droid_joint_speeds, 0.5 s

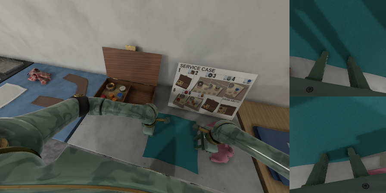R joints 36 55 -66 115 80 -84 -10, 339 -227 15, 0 17 -99, 100 -1 0, 40. L joints 55 24 -89 105 78 -90 18, 342 26 16, 0 -17 -99, -100 2 0, 39. Torso joints 359. Base. Head 14 52. Camera 131 19 610, 60 16 -78, 25 -97 0

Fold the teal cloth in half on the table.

[0.01, 0.00, 0.00, 0.00, 0.01, -0.02, 0.03, 0.72, -0.01, -0.02, 0.00, -0.02, -0.01, 0.01, -0.01, 0.74, 0.000, 0.000, 0.000, 0.000, 0.00, 0.00]
